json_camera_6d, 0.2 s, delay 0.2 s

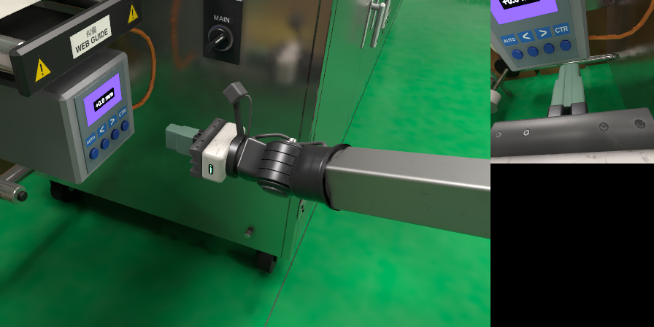R -113 -41 788, -92 -27 27, 38 -55 74, 0. Camera 997, 6 -79 -62
{"arm": {"position": [-0.113, -0.041, 0.788], "rotation": [0.052, -0.790, -0.611, 0.378, -0.550, 0.744], "gripper": 0.000}}

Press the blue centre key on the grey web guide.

{"arm": {"position": [-0.143, -0.048, 0.791], "rotation": [0.051, -0.790, -0.611, 0.370, -0.553, 0.746], "gripper": 0.000}}
